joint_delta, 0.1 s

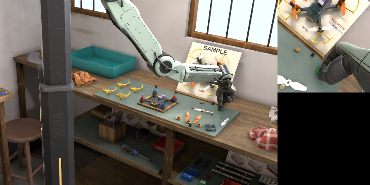R joints -6 31 52 29 -55 -50, 734 170 32, 2 3 -100, 71 71 3, 5, tips 19 38 149, 21 72 150, 8 53 89, -14 48 79. Torso joints 766. Base. Camera -202 -1378 838, 27 88 -40, 96 -27 6

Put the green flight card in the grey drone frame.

R500496511497494505495t501507498i501495498m500500496r500500496 B500500500
